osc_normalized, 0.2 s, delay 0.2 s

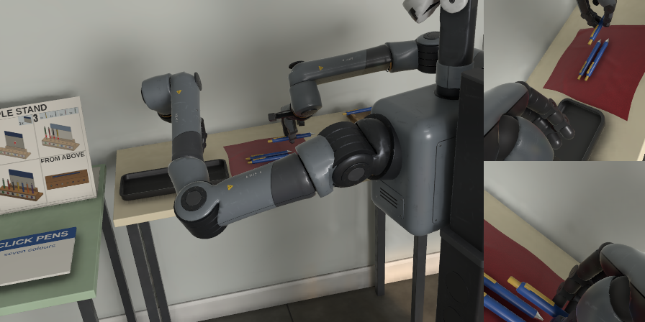R 601 88 876, 21 -5 -98, 95 -23 21, 8, tips 17 34 123, 25 58 124, 6 58 124, -14 42 56. L 544 391 942, -5 7 -100, -72 69 8, 30, tips 17 -23 124, 26 -70 125, 6 -70 125, -13 -40 66. Base. Camera -762 717 1622, 83 -29 -48, -38 -92 -11

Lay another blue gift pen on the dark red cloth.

[-0.013, 0.110, -0.141, -0.008, -0.005, -0.008, 1.00, 0.000, 0.000, 0.000, 0.000, 0.000, 0.000, 0.000, 0.000, 0.000, 0.000, 0.000, 0.000, -0.002, 0.002, 0.000, 0.000, 0.000, 0.000, 0.37, 0.000, 0.000, 0.000, 0.000, 0.000, 0.000, 0.000, 0.000, 0.000, 0.000, 0.000, 0.000, 0.000, 0.000, 0.000]
